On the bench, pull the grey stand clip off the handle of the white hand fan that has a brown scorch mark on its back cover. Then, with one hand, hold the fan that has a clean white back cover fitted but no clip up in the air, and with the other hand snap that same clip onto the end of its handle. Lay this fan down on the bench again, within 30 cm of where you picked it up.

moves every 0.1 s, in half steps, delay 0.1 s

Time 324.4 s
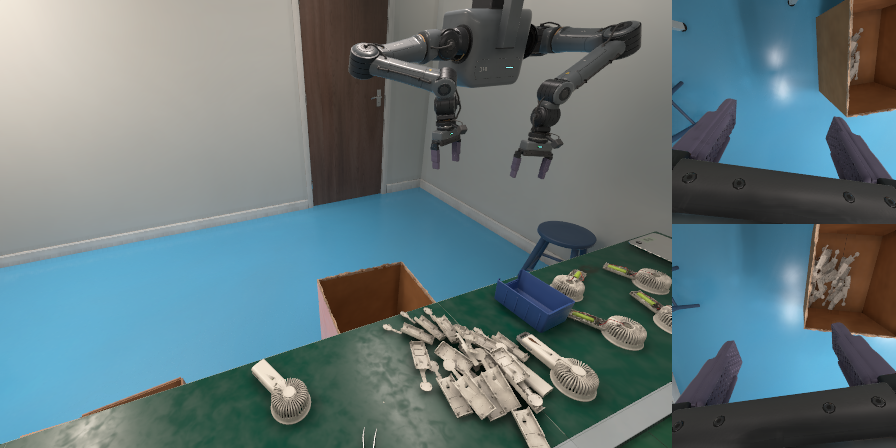C529 R601602544513599497415509447094e523512559 L675613534493599493400493502094e739504560

hold
B501497499
B502490495
B504480489
B507470483
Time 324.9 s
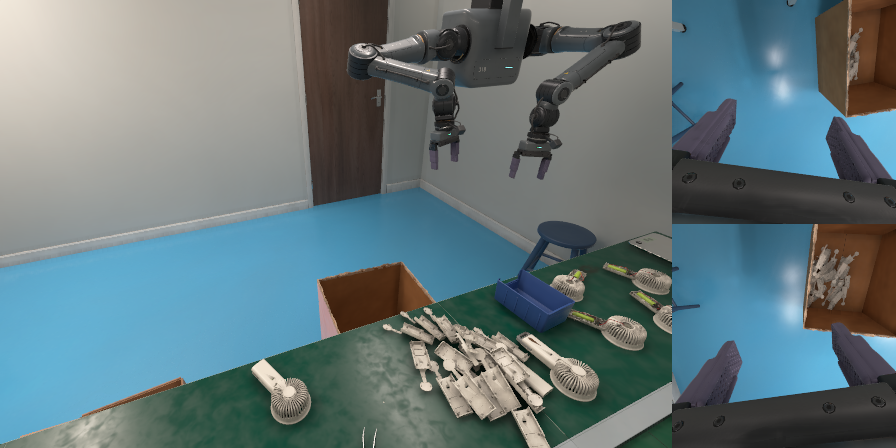C529 R594602542513599497414509449094e519513559 L668614531493599493400493504094e734504556

B509461479
B510453475
B511446472
B513441469
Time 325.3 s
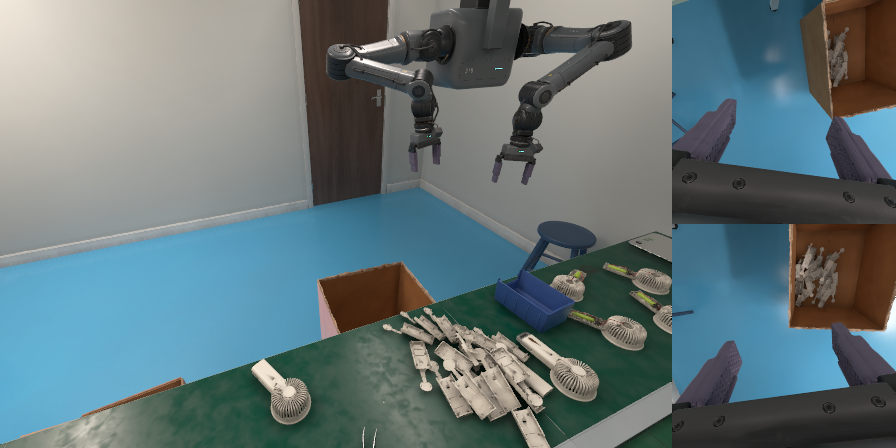C529 R569602535512599496410509457094e496512558 L641613518492599494401493512094e711504539

B513437466
B513435465
B513435465
B513436466
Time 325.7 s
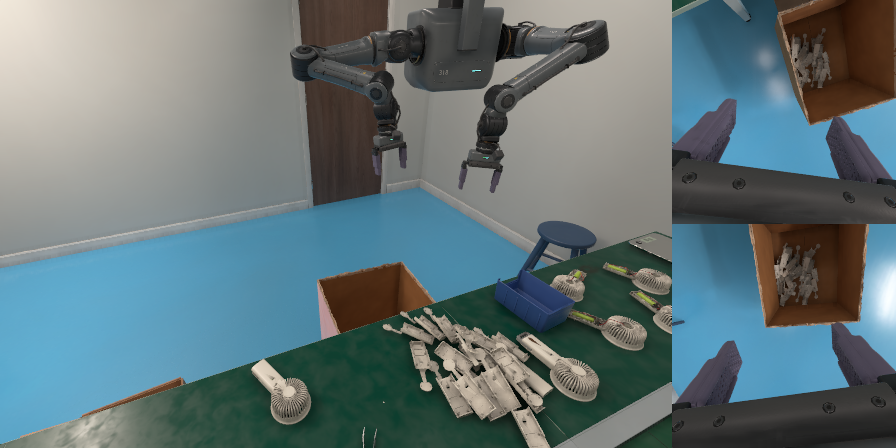C529 R538602529512599495407509465094e465512560 L609613505491599495403493522094e676504518

B513439467
B512443470
B511449473
B510456476
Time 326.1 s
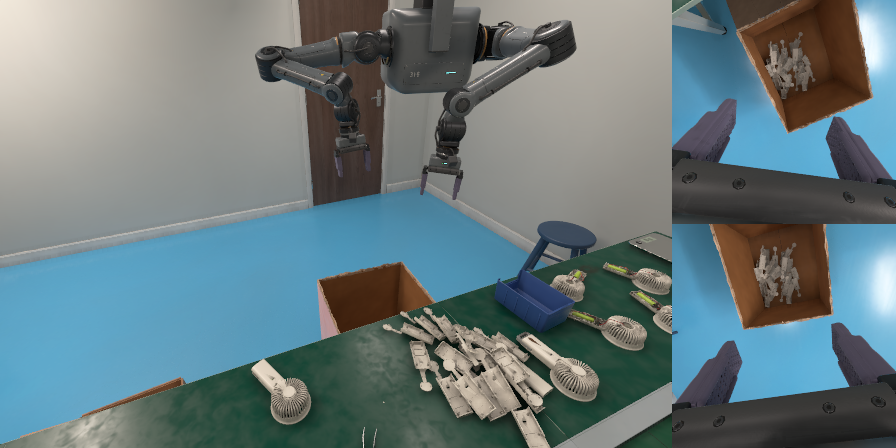C529 R507602526511599493404509474094e437512564 L575613496491599495405493531094e643504502

B508464480
B506473485
B504482490
B502492496
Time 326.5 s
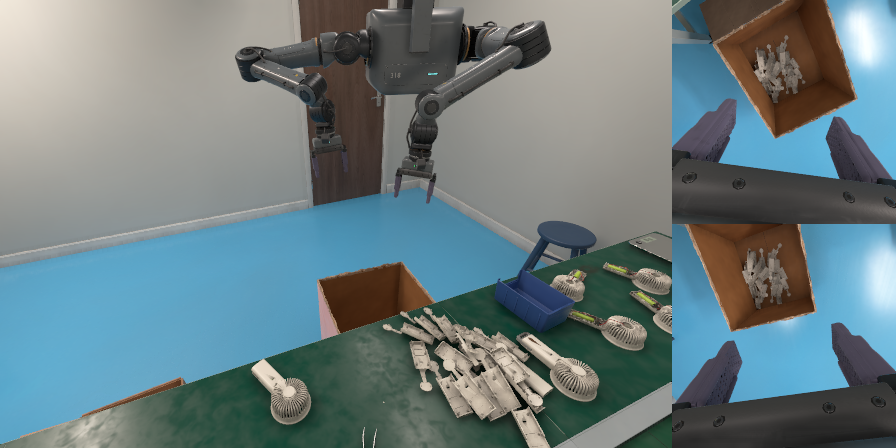C529 R491602526511599493403509479094e423512567 L558613493491599496407493535094e626504496

hold
hold
hold
hold
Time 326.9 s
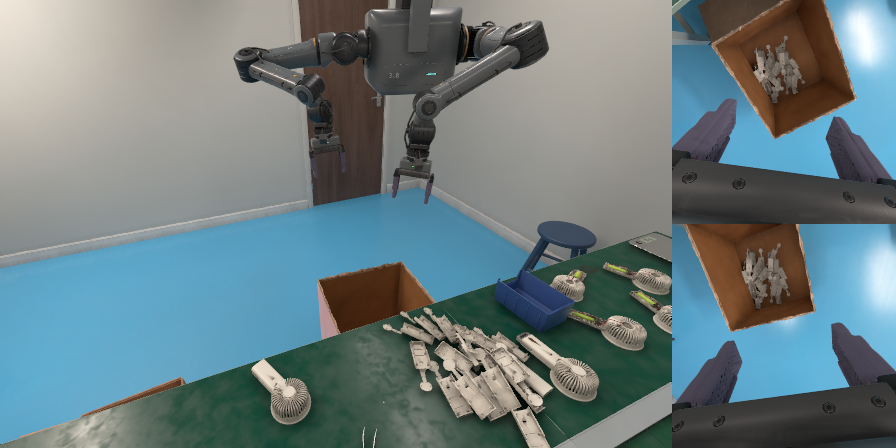C529 R491602526511599493403509479094e423512567 L558613493491599496407493535094e626504496

hold
hold
R511502481498510494460 L506492480498500501472
R523506459496520491460 L511482459497502502500
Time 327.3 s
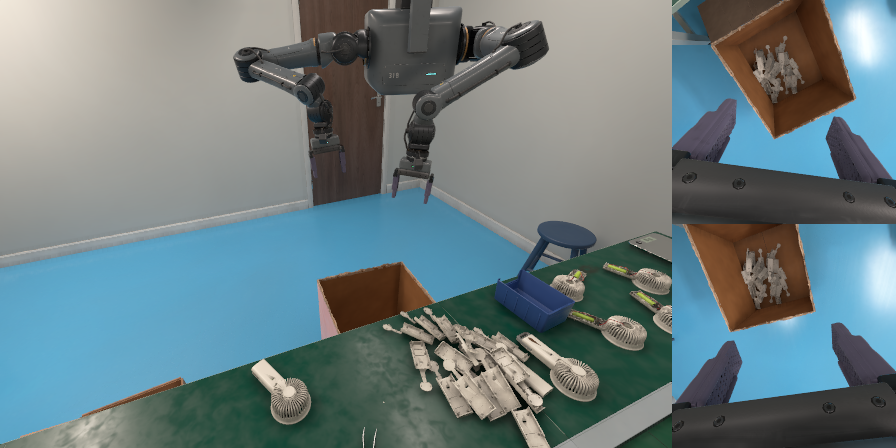C529 R492602525513599492402511482094e423514567 L558613491490599495407493536094e627503496

R532508440494526487460 L516474441497504502500
R537508433493528486460 L520470432497504502500
R538506427493530483460 L521466426495502503500
R543504424492532481460 L524464427495502503500
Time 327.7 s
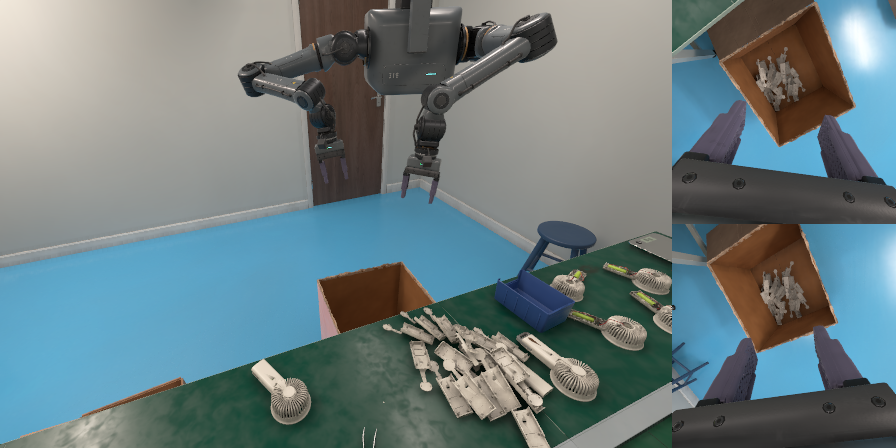C529 R500604511521597484402522502054e427528565 L562606477488599493408492538066e632499496

R548502423495532482500 L523462430495504503500
R551500421495530482500 L524462431493504504500
R558496417494530480500 L527460432493504504500e519472504
R561492414496528479500 L530458432493504504500
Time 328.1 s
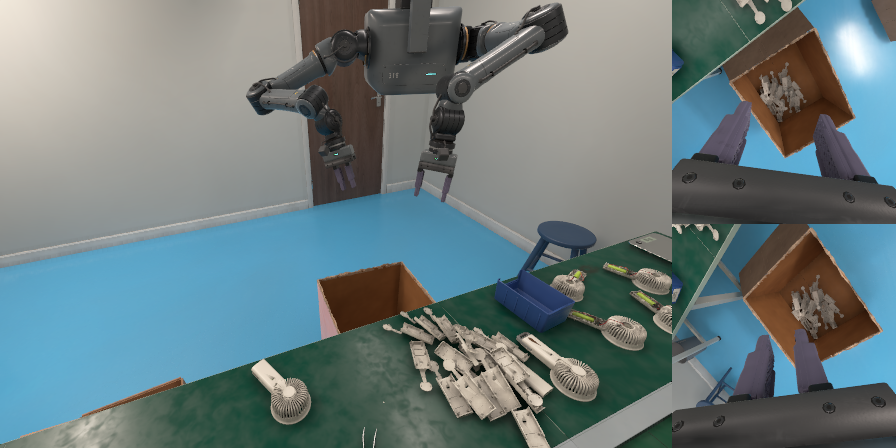C529 R511604493530592474410536524019e435543558 L568598462485598489409491541066e637493496

R564488415497526481500e541540446 L529456435493504504500
R565484417497526481500e542530444 L532456436492504503500
R567480420497524481500 L531454439493504504500
R569476423498522482500 L534452442493504504500
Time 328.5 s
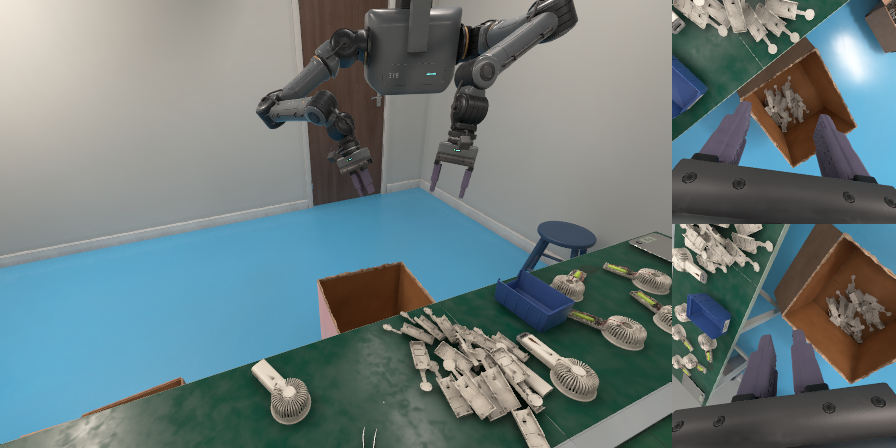C529 R528600472539585465424551541019e445552546 L575586446481597484411490545066e642488498

R570472425499520484500 L536450443492504506500
R571468427499518484500 L535450444492504506500
R574466430497518485500 L539450446492504506500
R573464433497518485500 L539448450492504506500
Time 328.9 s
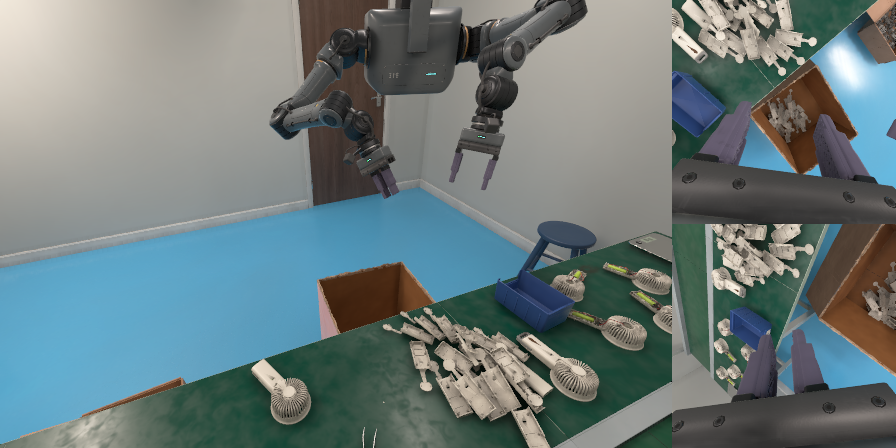C529 R542594458542581460436558549019e459557533 L583577435477595479413490548066e648483500

R574460437498516487500 L539446450491504504500
R572456438497514488500 L540446452491504504500
R573452440495514489500 L541446454491506504500
R574450444496514491500 L545444456491506504500
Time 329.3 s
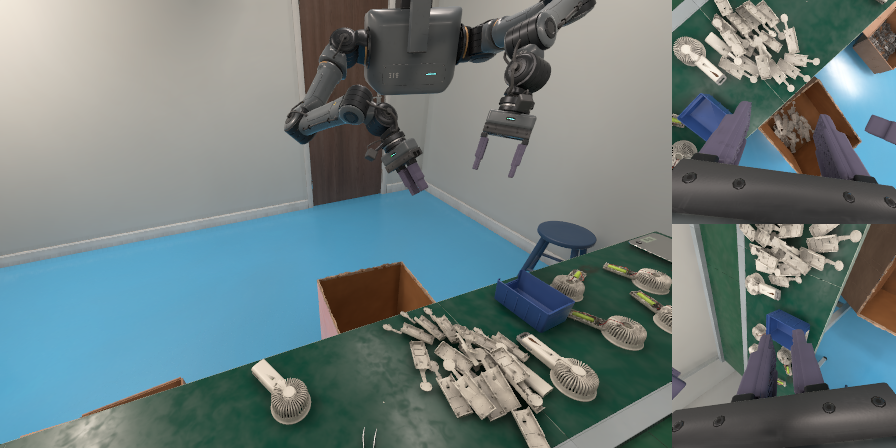C529 R558584444545576453448565555019e473557521 L592565424473593473415491552066e653479502

R573446447494514492500 L545442459489504505500
R571442448494512492500 L546442460490504507500
R571440451494512492500 L545444463489506505500
R571438451493512493500 L546442465489504505500e520478516
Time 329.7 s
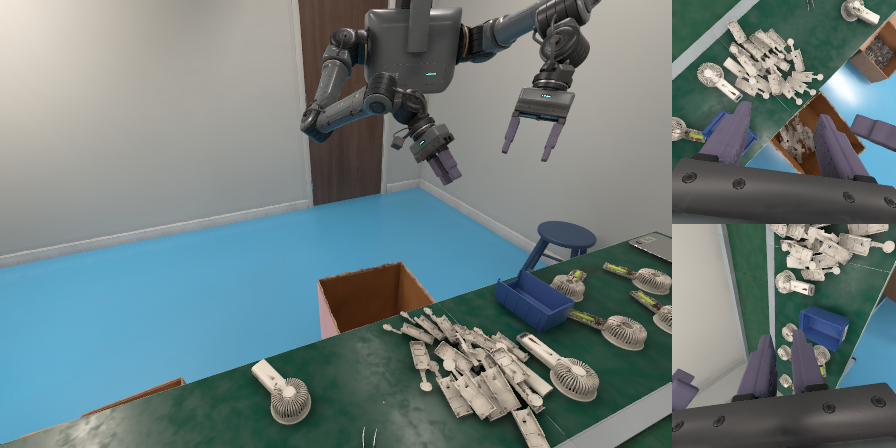C529 R576570431545570445459571557019e488553511 L603550415468589466418492556066e658475505

R568436455490512492500 L547442466489504505500
R566430459488512493500 L550440470488506503500
R565426460488512493500 L551440471488504503500
R564424463488512493500 L552440473486504504500
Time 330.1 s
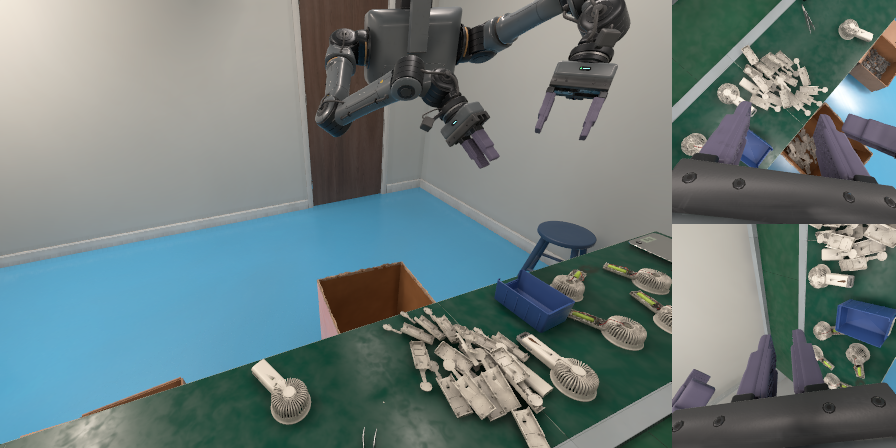C529 R591554422543563435468577555019e501546504 L614537408464584459420495560066e663471509

R561422465487512494500 L551442476486504504500
R558420469484512494500 L551444479488504503500
R552420473484512494500 L546448482488504503500
R544428476485510495500 L539454486491504504500
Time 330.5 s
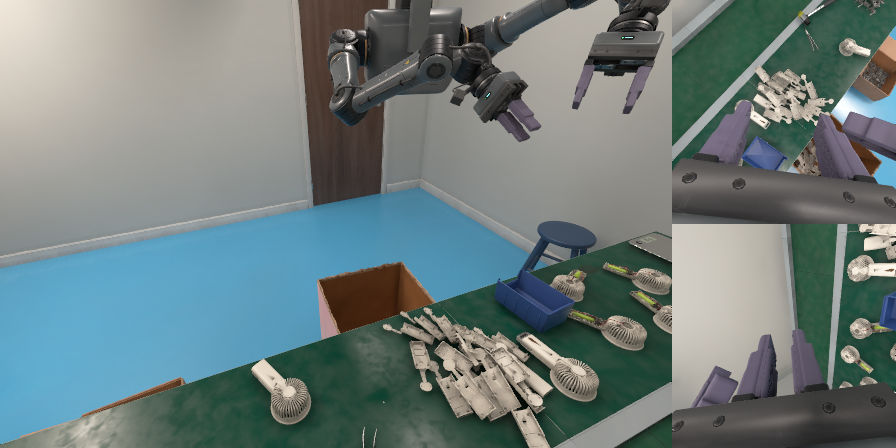C529 R602539416540555426475583549019e511536499 L624526404461579453422498563066e668469512

R537442480488508496500 L533464488492504503500
R527456487491506497500 L525472491494502502500
R514476493 L514486496
R504492499
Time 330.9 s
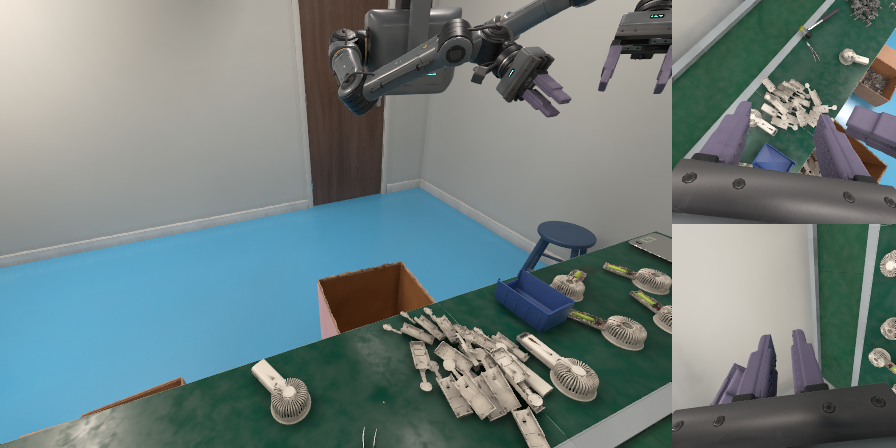C529 R609529412537549421479587544019e516530497 L629520402459577451423500564066e670468514

R500500500499500498500
hold
hold
hold
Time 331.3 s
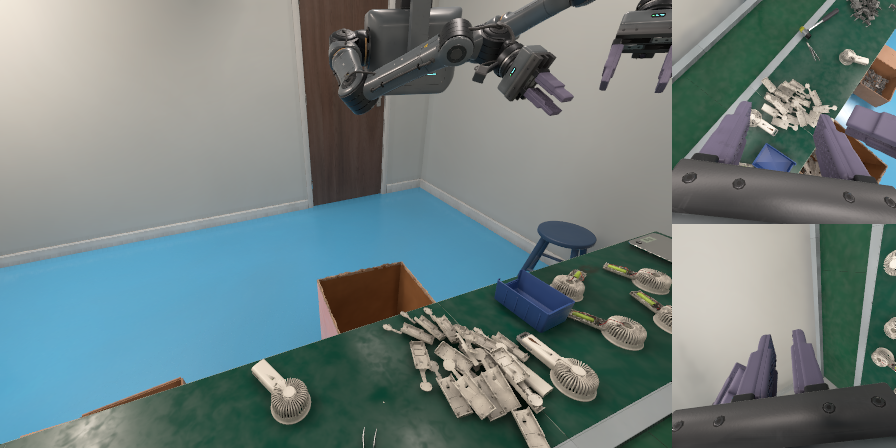C529 R609529412538548421479587544019e516530497 L629520402459577451423500564066e669468514

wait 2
R500506500 L500506500
R500512500e501516502 L500512500e501510502
R498520501e503526501 L500520500e501520502
R501526502e503528501 L500526500e499526503
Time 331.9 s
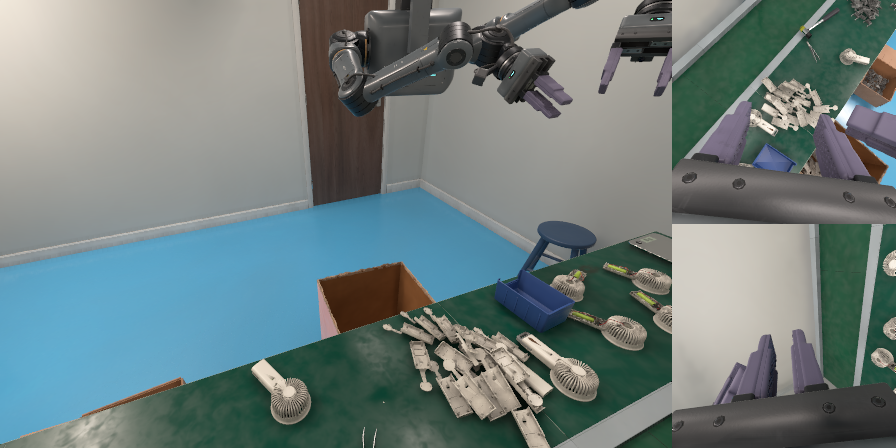C529 R608533412538549421479587544019e516533497 L629524402459577451423500564066e670470514

R500530500e502530499 L500530500e501530502
R500536500e500536500 L500536500e501536502
R500542500e500540500 L500542500500500500500e503542501
R500548500e498542501 L500548500e503544501
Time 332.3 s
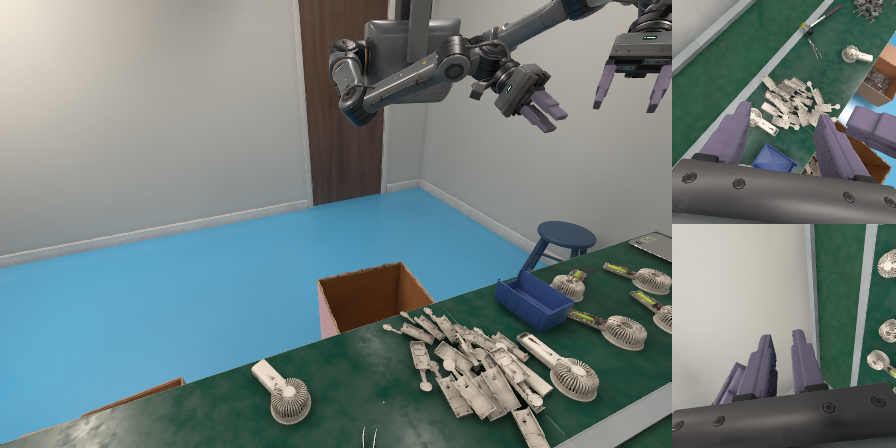C529 R609541412538549421479587544019e516541497 L629532402459577451423500564066e670478514

R500548500e497542499 L500548500e503542501
R500544500e498542501 L500544500e503542501
R500538500e500538500 L500538500e500540500
R500538500e500538500 L500536500e500538500
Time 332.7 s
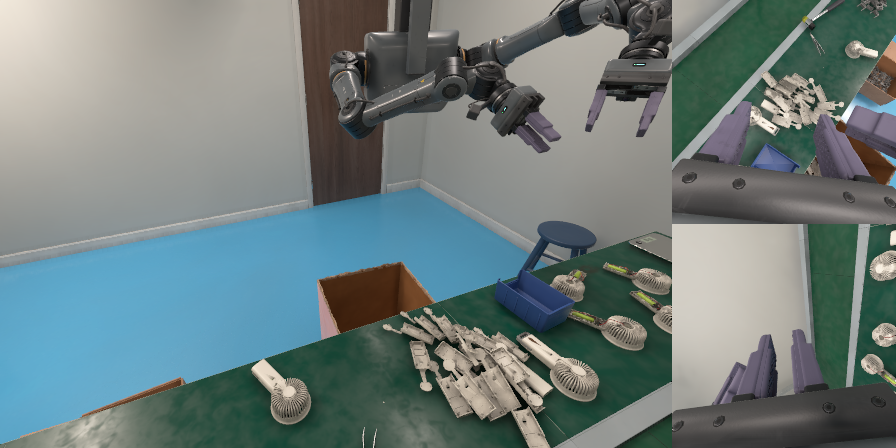C529 R609550412538548421479587544019e516550497 L629541402459577451423500564066e670487514

R500536500e502538499 L500534500e500536500
R500536500e502538499 L500536500e500538500
R500538500e500540500 L500540500e500540500
R500538500e500540500 L500540500e500538500
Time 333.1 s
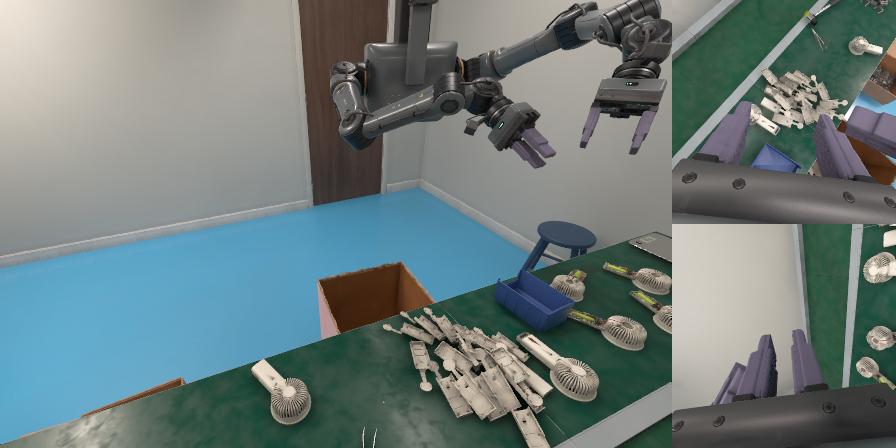C529 R609559412538548421479587544019e516559497 L629549402459577451423500564066e670496514

R500538500e500538500 L500538500e500538500
R500540500e500538500 L500538500e500538500
R500540500e500538500 L500540500e500540500
R500538500e500538500 L500538500e500538500
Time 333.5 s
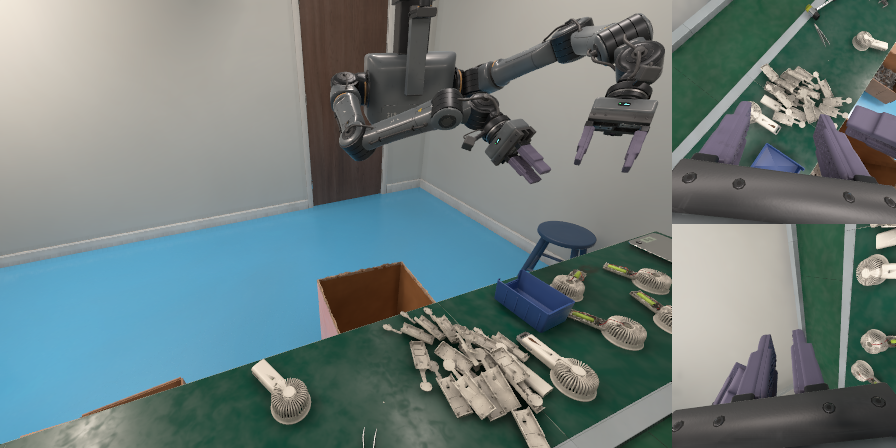C529 R609567412538549421479587544019e516567497 L629558402459577451423500564066e670505514

R500538500e500538500 L500538500e500538500
R500538500e500538500 L500538500e500538500
R500538500e500538500 L500538500e500538500
R500538500e500538500 L500538500e500538500
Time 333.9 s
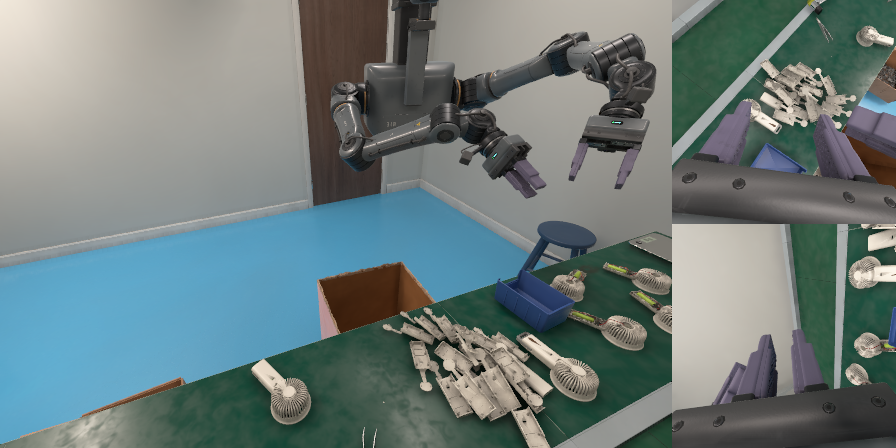C529 R609576412538548421479587544019e516576497 L629567402459577451423500564066e670513514

R500538500e500538500 L500538500e500538500
R500536500e502538499 L500536500e500538500
R500538500e500540500 L500538500e500538500
R500540500e500540500 L500540500e500538500
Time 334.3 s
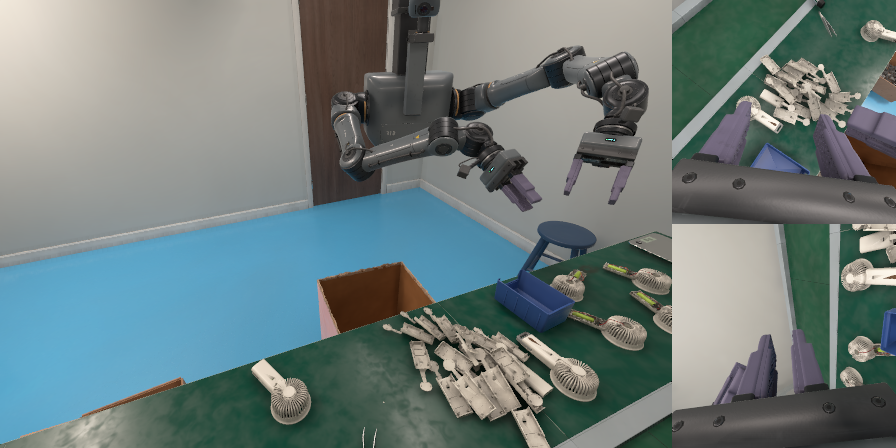C529 R609584412538548421479587544019e516584497 L629575402459577451423500564066e670522514

R500540500e500538500 L500540500e500540500
R500538500e500538500 L500538500e500540500
R500536500e502538499 L500536500e500538500
R500540500e500540500 L500540500e500540500
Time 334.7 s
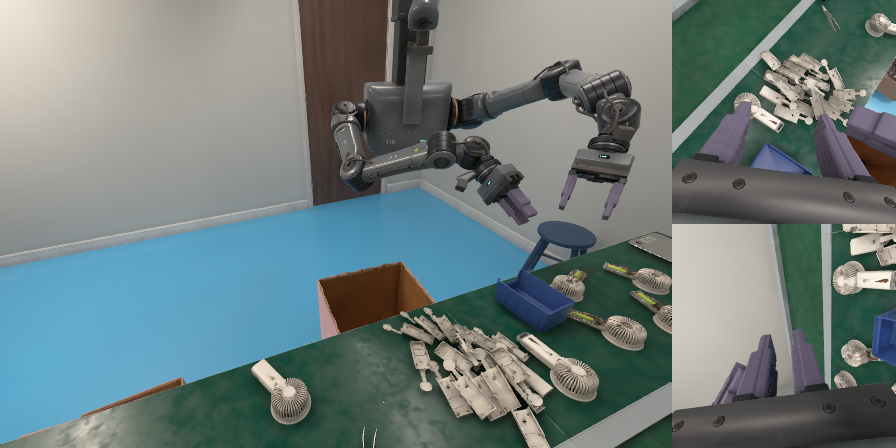C529 R608593412538548421479587544019e516593497 L629584402459577451423500564066e670530514

R500540500e500540500 L500540500e500540500
R500538500e502540499 L500538500e500538500
R500538500e502540499 L500536500e500538500
R500540500e500540500 L500540500e500540500
